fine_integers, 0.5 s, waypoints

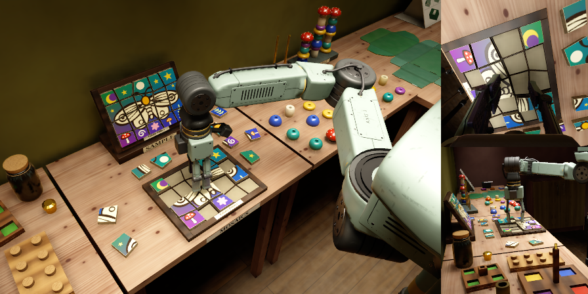R 622 46 743, 0 0 -100, 94 -35 0, 51. Base. Camera 151 433 1418, 52 -51 -69, -68 -73 3
62240,4570,74258,-25746,-17930,5,5117,0,0,0

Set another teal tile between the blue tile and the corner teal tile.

71257,-3700,74186,-31065,-4435,17,5117,2,9,3
